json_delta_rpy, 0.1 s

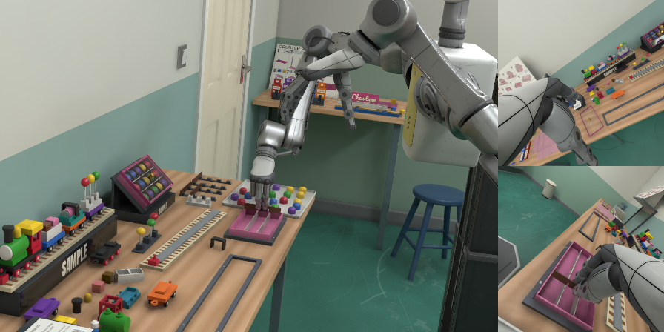R 505 -200 57, 0 6 -100, 10 99 6, 0, tips 17 44 134, 26 57 136, 7 58 135, -11 46 60. L 349 541 505, 0 0 -100, -100 0 0, 104, tips 9 10 133, 25 -112 135, 6 -113 135, -11 -113 131. Base. Camera 324 1904 802, 11 -95 -28, -99 -13 8

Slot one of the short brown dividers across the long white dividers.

{"right": {"position": {"x": 2.5, "y": -0.2, "z": -1.0}, "rotation": {"roll": 0.6, "pitch": -1.0, "yaw": -0.5}}}
